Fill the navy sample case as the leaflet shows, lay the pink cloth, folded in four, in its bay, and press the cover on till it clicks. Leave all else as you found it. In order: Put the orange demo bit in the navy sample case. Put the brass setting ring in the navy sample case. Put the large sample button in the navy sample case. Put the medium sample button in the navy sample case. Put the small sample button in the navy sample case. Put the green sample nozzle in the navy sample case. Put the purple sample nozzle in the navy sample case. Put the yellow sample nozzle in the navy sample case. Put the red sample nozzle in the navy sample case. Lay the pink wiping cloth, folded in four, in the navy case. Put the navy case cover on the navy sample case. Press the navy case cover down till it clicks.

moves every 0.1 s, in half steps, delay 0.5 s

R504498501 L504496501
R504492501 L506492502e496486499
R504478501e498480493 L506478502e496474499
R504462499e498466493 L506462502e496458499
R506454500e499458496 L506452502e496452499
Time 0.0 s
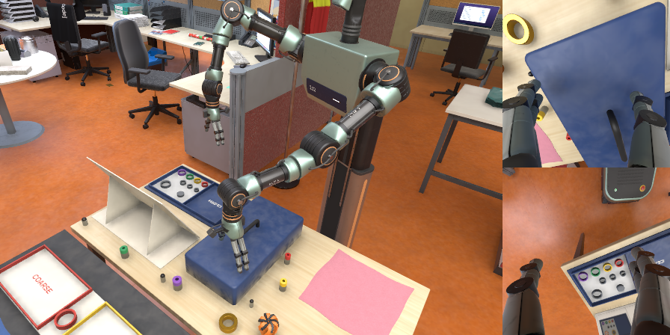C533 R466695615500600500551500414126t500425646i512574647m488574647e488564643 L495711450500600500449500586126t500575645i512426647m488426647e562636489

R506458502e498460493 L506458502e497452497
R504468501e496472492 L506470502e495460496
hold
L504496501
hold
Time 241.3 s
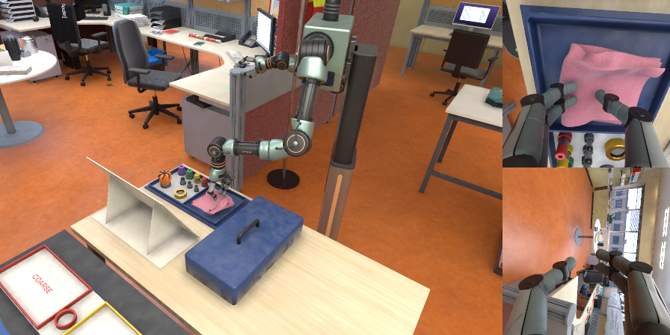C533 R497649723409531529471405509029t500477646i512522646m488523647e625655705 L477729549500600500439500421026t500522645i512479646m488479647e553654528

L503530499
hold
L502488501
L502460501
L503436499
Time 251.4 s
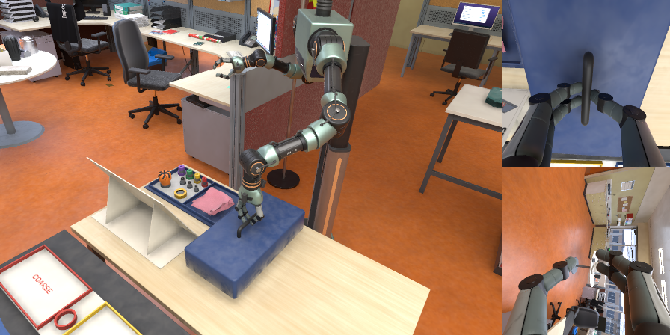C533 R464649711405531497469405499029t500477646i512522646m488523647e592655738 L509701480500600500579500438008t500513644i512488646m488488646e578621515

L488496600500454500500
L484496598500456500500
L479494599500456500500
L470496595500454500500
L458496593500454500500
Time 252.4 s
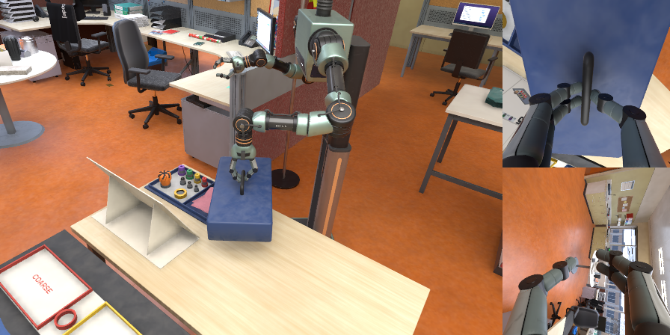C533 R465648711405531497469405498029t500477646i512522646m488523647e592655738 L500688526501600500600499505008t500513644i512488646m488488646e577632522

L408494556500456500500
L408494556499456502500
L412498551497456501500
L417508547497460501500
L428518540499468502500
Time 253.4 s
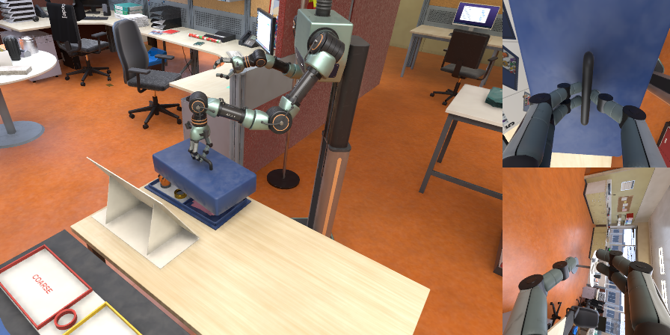C533 R464649712405531497469405499029t500477646i512522646m488523647e592655738 L455690559501600500565499576008t500513644i512488646m488488646e531646569

hold
hold
hold
L503494499
hold
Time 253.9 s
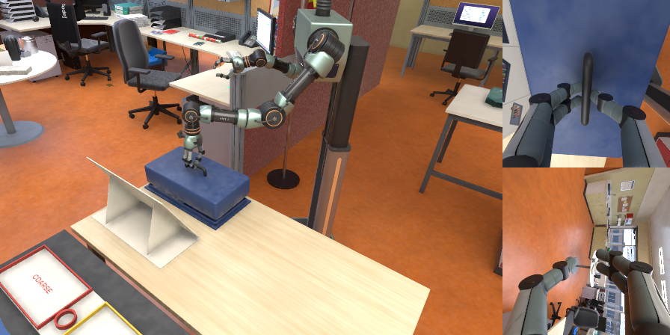C533 R464649711405531497469405499029t500477646i512522646m488523647e592655738 L451703561501600500561500579008t500513645i512488646m488488646e530646572

hold
hold
hold
hold
L503496499
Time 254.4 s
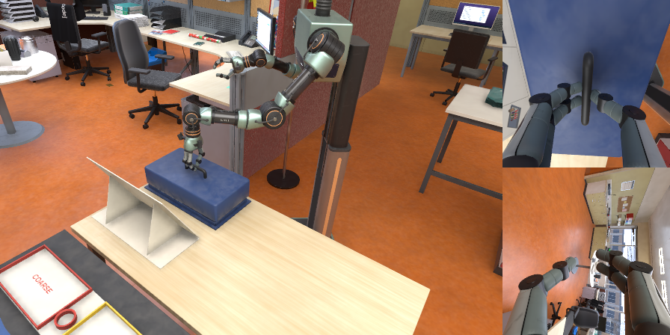C533 R464649712405531497469405499029t500477646i512522646m488523647e592655738 L451703561501600500561500579008t500513645i512488646m488488646e530646572

hold
hold
L504496501
hold
hold
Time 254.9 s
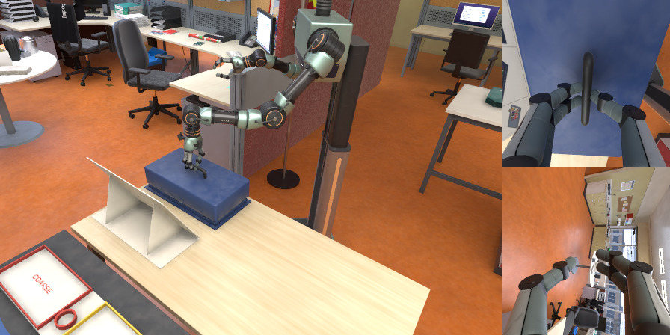C533 R464649712405531497469405499029t500477646i512522646m488523647e592655738 L451703561501600500561500579008t500513645i512488646m488488646e530646572

L502496501
L501500503496500501500
L501504503
L503504503
L502502501
L502504501
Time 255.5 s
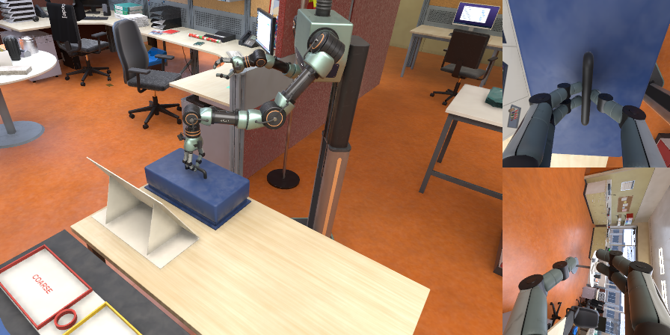C533 R464649712405531497469405499029t500477646i512522646m488523647e592655738 L451703561500600500561500579008t500513645i512488646m488488646e530646572

L503506499
L503506499
L504506499
L504506501
L502506501
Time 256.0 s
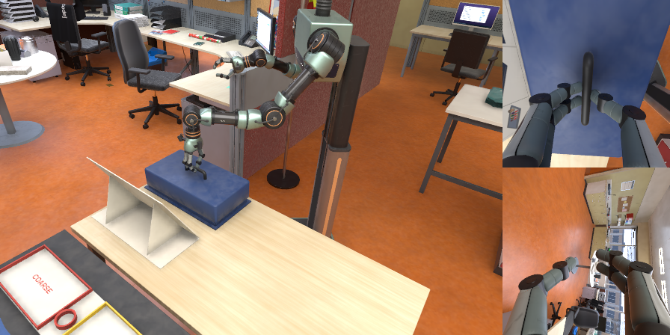C533 R464649712405531497469405499029t500477646i512522646m488523647e592655738 L451705561500600498561501579008t500513645i512488646m488488646e530646573

L502508501
L502506501
L504504501
L502504501
hold
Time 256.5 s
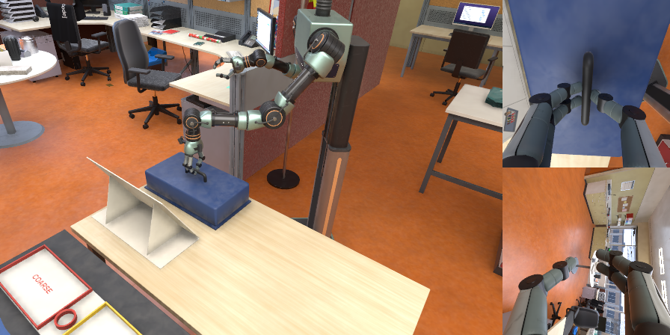C533 R464649712405531497469405499029t500477646i512522646m488523647e592655738 L451709561500600498561501579008t500513645i512488646m488488646e530646573

L502496501
hold
hold
hold
hold
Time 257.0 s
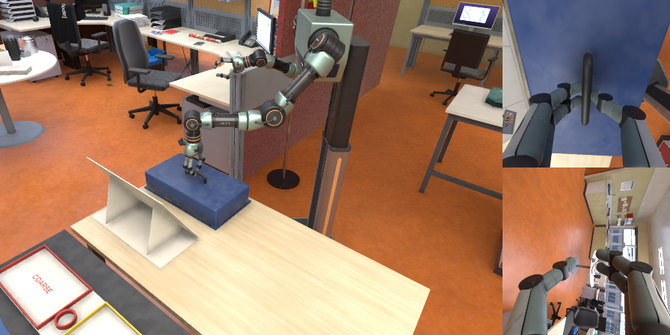C533 R465649712405531497469405499029t500477646i512522646m488523647e592655738 L451710561500600498561502579008t500513645i512488646m488488646e530646573

hold
hold
L504496499
L505496498
L506498496
hold
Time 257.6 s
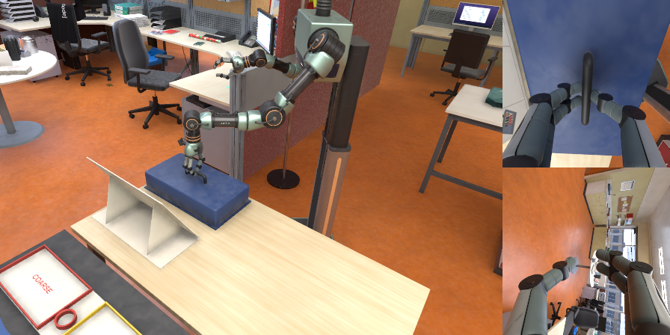C533 R464649712405531497469405499029t500477646i512522646m488523647e592655738 L451710561500600498561502579008t500513645i512488646m488488646e530646573

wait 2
L503500497t500484492i500514494m500515493
Lt500494498i500505498m500505498
L505500498502500501500t500501500i500499500m500499500
L505506498t500502500i500498500m500498500
L503512497502500501500t500503500i500497500m500497500
L503514499t500504500i500496500m500496500
L502510501t500506500i500492500m500492500
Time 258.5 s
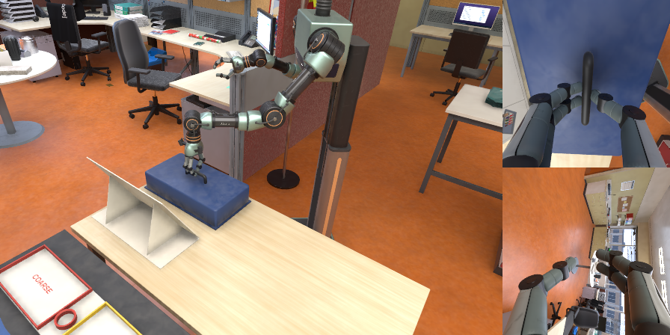C533 R464649712405531497469405499029t500477646i512522646m488523647e592655738 L451710561500600498561502579008t500514645i512488646m488488646e530646573

L501508503t500506500m500493500
L502506501
L502504501
L502504501
L502508501
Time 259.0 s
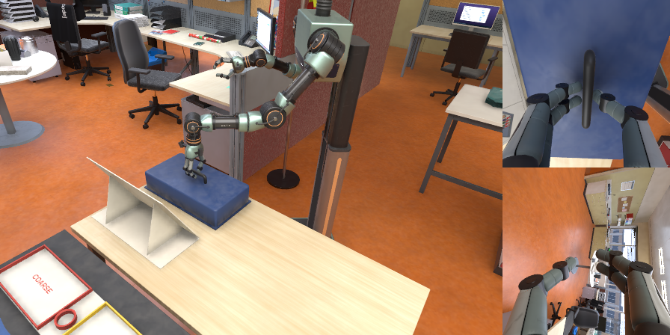C533 R464649711405531497469405499029t500477646i512522646m488523647e592655738 L452712560500600499561501579016t500518645i512484646m488484647e531646572

L503510499
L503512499
L503516499
L503518499t500500501
L503520499
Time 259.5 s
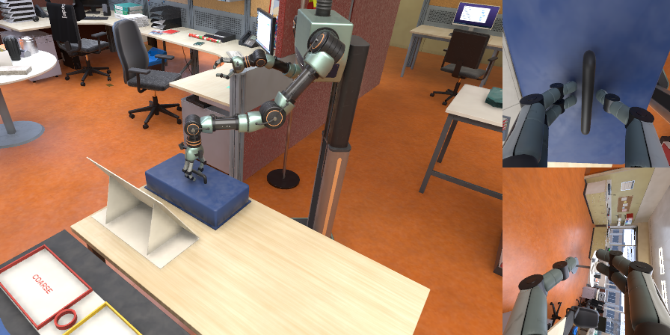C533 R464649712405531497469405499029t500477646i512522646m488523647e592655738 L452714561500600499561501579027t500523645i512479646m488478647e530646572

Lt500497500i500502500m500502500
Lt500494499i500505499m500505499
hold
hold
L499494497t500496499i500501500m500502500
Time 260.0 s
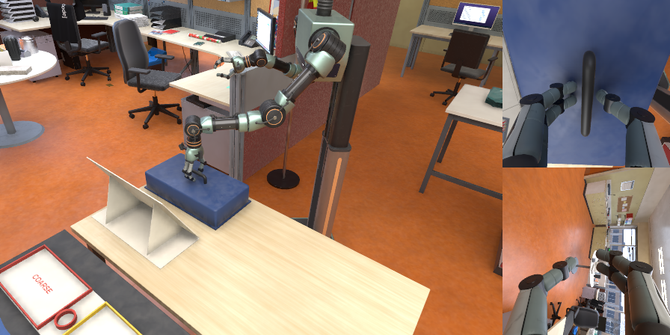C533 R465649712405531497469405499029t500477646i512522646m488523647e592655738 L451715561500600499561501579027t500523645i512479646m488479646e529645572

L501482496t500500501i500496500m500498500
L501462496t500506501i500492501m500493501
L509448499t500508501i500492501m500492501
L521440501500500511500t500506501i500494501
L535442502500500519500
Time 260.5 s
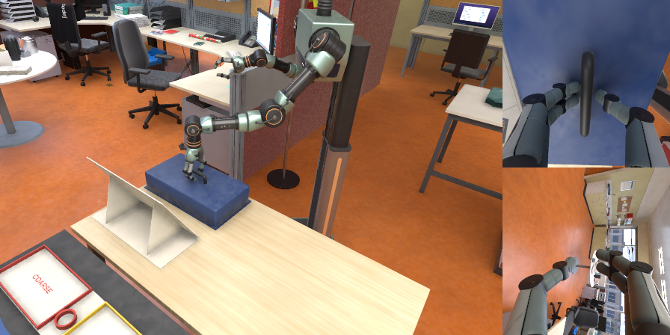C533 R465649712405531497469405499029t500477646i512522646m488523647e592655738 L452715561500600500561500579019t500519644i512483645m488482645e529645572

L546440502499500525500
L548438502499500527500
L544440501499500527500
L538446501499500525500
L533456501500500519500
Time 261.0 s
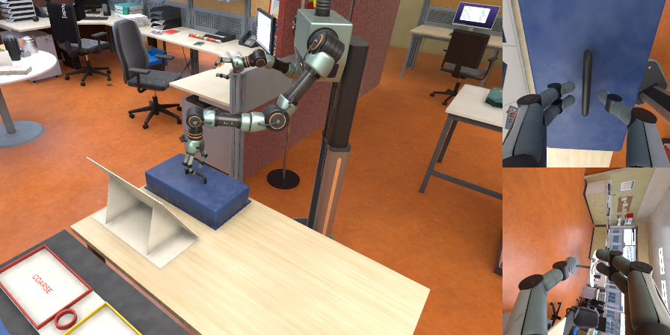C533 R464649712405531497469405499029t500477646i512522646m488523647e592655738 L454704561495600499561504579034t500526645i512475646m488475646e534648571

L526466503499500515500
L516478504501500509500
L508490501
hold
hold
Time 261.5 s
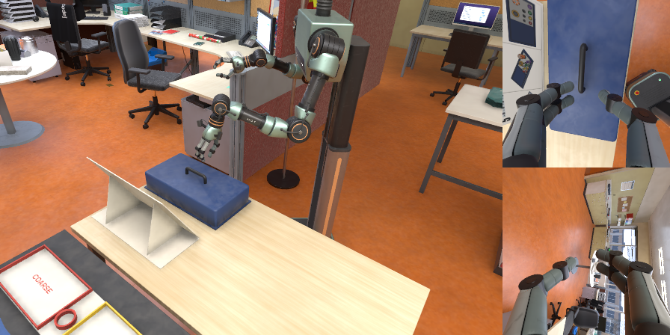C533 R464649712405531497469405499029t500477646i512522646m488523647e592655738 L465688561470595498558520579035t500527646i512474646m488475646e558658562

hold
hold
hold
L503498499
hold
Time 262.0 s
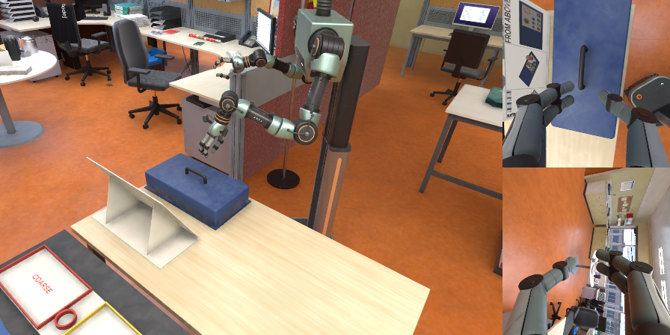C533 R464649712405531497469405499029t500477646i512522646m488523647e592655738 L467685561466594498557522579035t500527646i512474646m488475646e561658560

hold
hold
L503500499
hold
hold
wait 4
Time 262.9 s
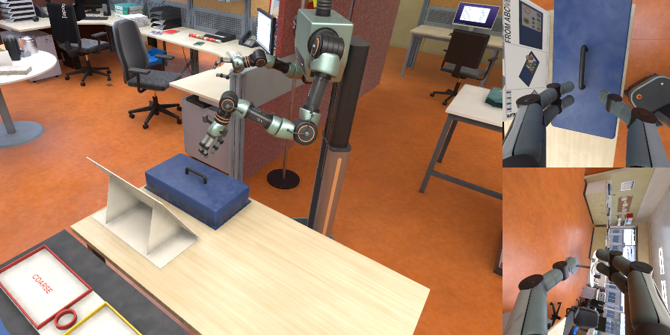C533 R464649712405531497469405499029t500477646i512522646m488523647e592655738 L467685561466594498557522579035t500527646i512474646m488475646e561658560

hold
hold
hold
hold
hold
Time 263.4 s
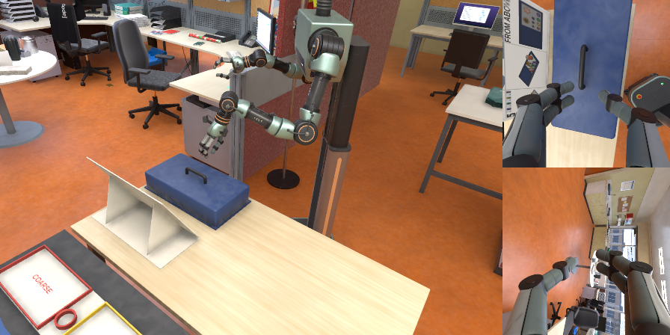C533 R464649712405531497469405499029t500477646i512522646m488523647e592655738 L467685561466594498557522579035t500527646i512474646m488475646e561658560

hold
hold
hold
hold
hold
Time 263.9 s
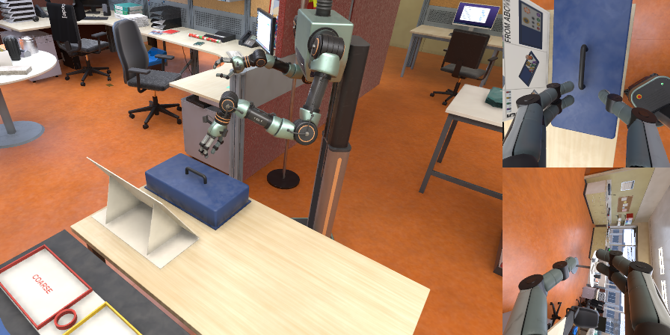C533 R464649712405531497469405499029t500477646i512522646m488523647e592655738 L467685561466594498557522579035t500527646i512474646m488475646e561658560

done
